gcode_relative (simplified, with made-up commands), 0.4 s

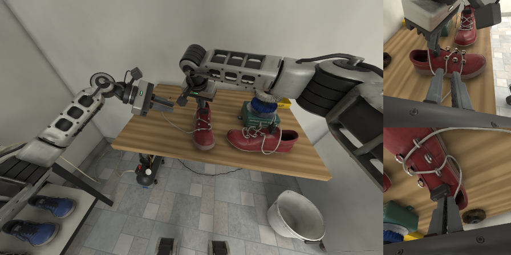R 560 -18 128, 39 -16 -91, 38 93 0, 4. L 505 101 151, 17 -87 -47, -94 0 -35, 15. Base. Camera 121 4 431, 71 3 -71, 5 -100 0

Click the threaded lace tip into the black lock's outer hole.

T1 G91 G1 X1.4 Y-0.6 Z-12.6 A0.0 B0.0 C0.0 S0.0
